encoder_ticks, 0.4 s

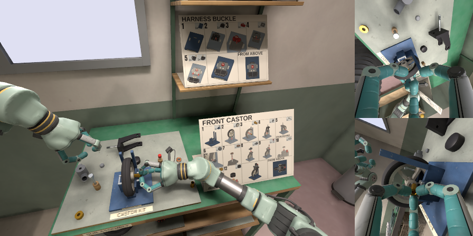R joints 41 17 -64 91 -85 42 -64, 436 169 94, -4 98 -18, -17 -19 -97, 12, tips 0 -14 132, 13 6 132, -12 7 133. L joints 56 68 -34 124 -127 114 36, 434 313 230, 28 -28 -92, 89 44 14, 26, tips 0 21 132, 18 -10 132, -18 -11 132. Torso joints 424. Base. Camera 113 8 614, 80 5 -60, 6 -100 0
2519,2240,1322,3087,1081,2521,1325,12,0,-14,132,13,6,132,-12,7,133,2684,2820,1661,3454,601,3347,2463,26,0,21,132,18,-10,132,-18,-11,132,424,0,0,2048

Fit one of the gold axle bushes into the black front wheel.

2517,2242,1313,3108,1055,2490,1369,0,0,-12,131,9,3,129,-7,5,130,2683,2821,1662,3454,601,3346,2463,26,0,21,132,18,-11,132,-19,-11,132,424,0,0,2048
